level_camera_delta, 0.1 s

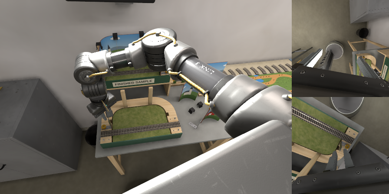R -183 579 341, -1 100 1, -67 1 -74, 20. L -478 269 26, 1 100 0, 21 0 98, 110. Base. Head -23 52. Camera 767, 0 79 62, 100 0 0

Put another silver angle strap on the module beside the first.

R561508504499477500500 L501499501500500500500 B500500500 E500500
